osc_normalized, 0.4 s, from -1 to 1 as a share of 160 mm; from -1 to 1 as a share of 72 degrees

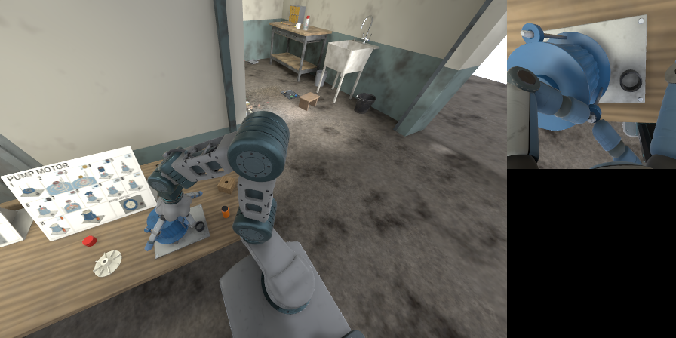R 393 280 133, 10 20 -98, -77 -61 -20, 12, tips 0 -16 127, 124 0 138, 0 15 128, -124 0 138. Base. Camera 13 132 734, 62 -27 -74, -39 -92 0

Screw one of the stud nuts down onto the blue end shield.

[-0.002, -0.001, -0.002, 0.000, 0.000, 0.000, 1.00, 0.000, 0.054, 0.006, 0.000, 0.000, 0.000, 0.000, -0.050, 0.000, 0.000, 0.000, 0.000, 0.000, 0.000, 0.000]
